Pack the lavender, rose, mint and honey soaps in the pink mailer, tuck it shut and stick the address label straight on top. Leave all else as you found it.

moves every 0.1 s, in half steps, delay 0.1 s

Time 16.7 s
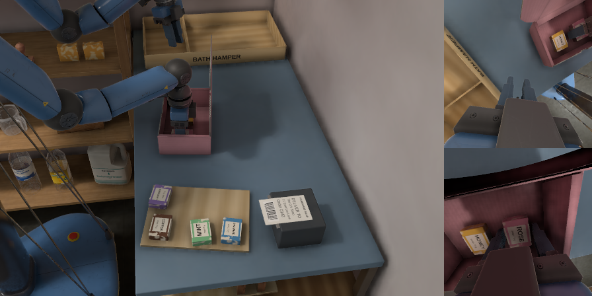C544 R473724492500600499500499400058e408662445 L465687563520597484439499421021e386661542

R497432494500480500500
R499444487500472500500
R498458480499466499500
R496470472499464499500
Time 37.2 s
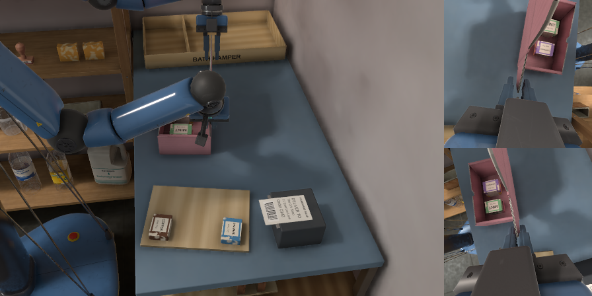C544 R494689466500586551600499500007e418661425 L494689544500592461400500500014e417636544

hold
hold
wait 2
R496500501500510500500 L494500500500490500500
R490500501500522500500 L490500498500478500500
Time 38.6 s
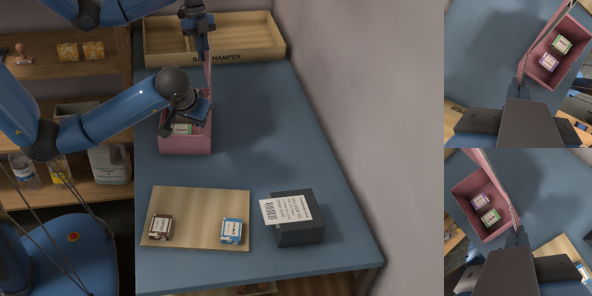C544 R488689467525586545588499453006e401668425 L488689542519592465412500453006e402652540

R484500512501534499500 L486500488500466497500
R485502514501534499500 L486500488500464497500
R488502514500536497500 L486500485500464497500
R488502514500534497500 L488500484499466499500
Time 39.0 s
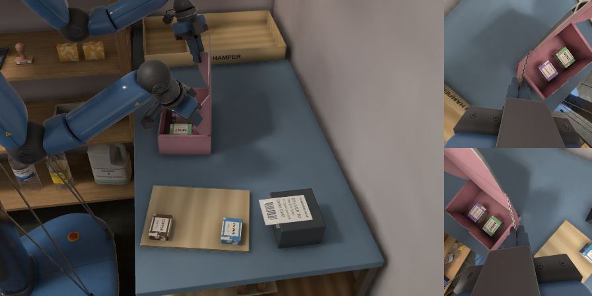C544 R485689469538585537572499431006e393670425 L485689540529591471428501430006e394658537

R488502514500534497500 L491500484499466499500
R488502516502534496500 L491502484499466496500
R488502516502534496500 L491502484499466496500
R489502515503534494500 L489502483499466496500
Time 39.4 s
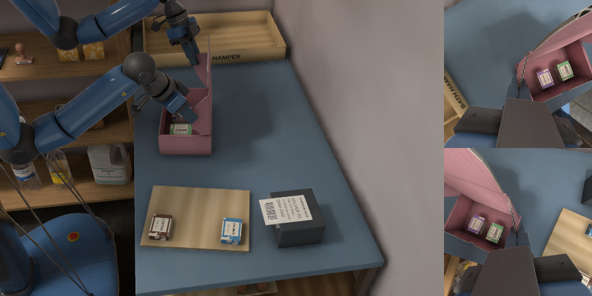C544 R483689472549584526550497414006e387671426 L483690537538590480450502413006e387663533

R491504517503534494500 L491502484499466496500
R491504517503534494500 L491502484497466494500
R491504517503534494500 L492502483497466494500
R492504518505534493500 L494502481496466493500
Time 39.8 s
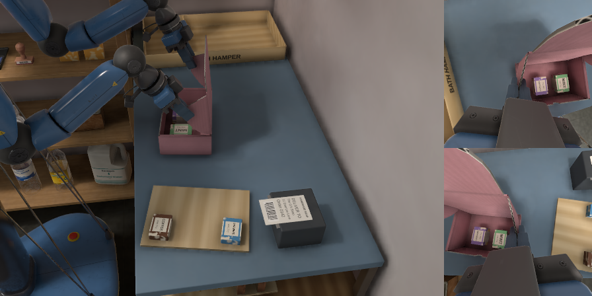C544 R480690475557581513525497403006e385671426 L480690534546588490475502403006e379666529

R494506517505534493500 L495504483496468493500
R492506515505532490500 L494506484496470490500
R488512511504522483500 L489510488497478481500
R484516506502510476500 L485516492498488474500
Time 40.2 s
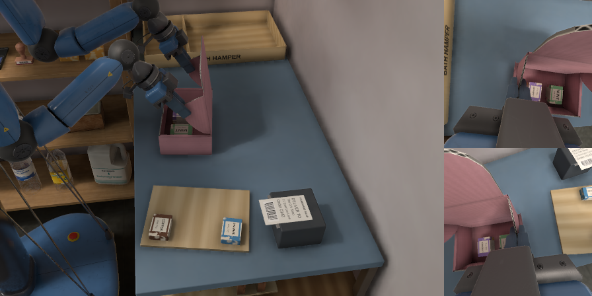C544 R479691478564577499499500400006e384671428 L479691531552585500501500400006e373669526

R480520502500502470500 L480520496500498470500
R480524499500498467500 L479522498500502467500
R482526498499498466500 L480526499500502465500
R483526499499498466500 L484526501500502465500
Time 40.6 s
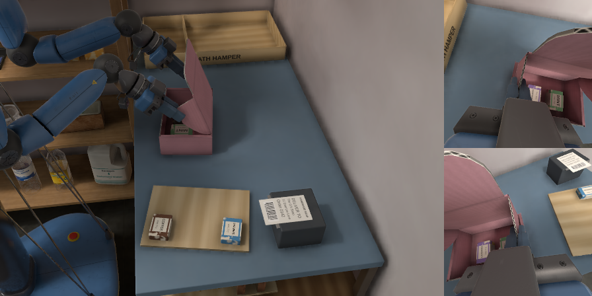C544 R475695479580560497494502400006e376672421 L475695530570571502505497400006e356672525

R486526499499498466500 L487526501501502466500
R489526500499498466500 L487526501503502468500
R493520501500498473500 L490520501503502473500
R496512501499498482500 L494514500502502482511
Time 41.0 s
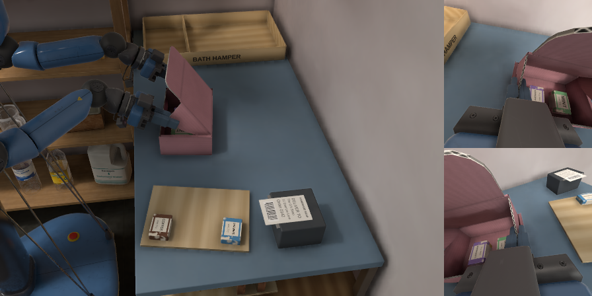C544 R472701479593537497496502400006e371672415 L472701530587550501503497400006e341672524

R497506500 L497508500500500492500
R499504501 L497506500500500497500
R500502500500500500500
hold
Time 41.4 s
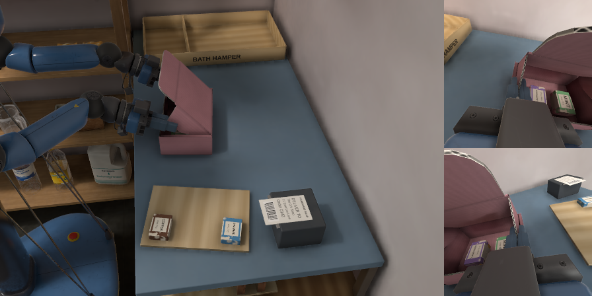C544 R471703479596529498497502400006e371672414 L471703530591542501503498400008e338672523

hold
hold
hold
L475500499
L448500499
